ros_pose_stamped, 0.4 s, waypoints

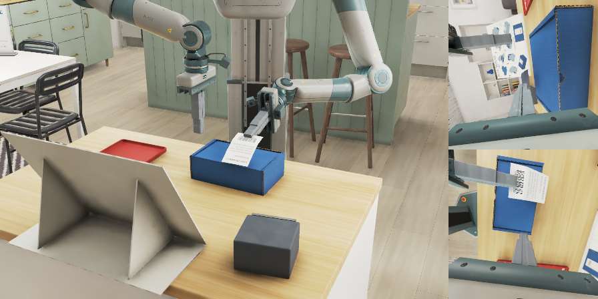R 544 -106 147, 0 0 -100, 94 -34 0, 0. L 544 36 132, 93 -31 -21, -20 7 -98, 0. Base. Camera 1872 182 674, -90 -15 -40, -15 99 -2
right_pose: {position: {x: 0.5439, y: -0.1064, z: 0.1472}, orientation: {x: 0.819, y: 0.574, z: -0.002, w: 0.001}}
right_gripper: {position: 0.0000}
left_pose: {position: {x: 0.5441, y: 0.0361, z: 0.1321}, orientation: {x: -0.455, y: 0.632, z: -0.508, w: 0.369}}
left_gripper: {position: 0.0003}
base: {forward: 0.0000, left: 0.0000, turn_left: 0.000}

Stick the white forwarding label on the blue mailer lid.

right_pose: {position: {x: 0.5439, y: -0.1068, z: 0.1471}, orientation: {x: 0.819, y: 0.574, z: -0.002, w: 0.000}}
right_gripper: {position: 0.0004}
left_pose: {position: {x: 0.4922, y: 0.0024, z: 0.1025}, orientation: {x: -0.449, y: 0.636, z: -0.512, w: 0.364}}
left_gripper: {position: 0.0000}
base: {forward: 0.0001, left: 0.0000, turn_left: 0.000}
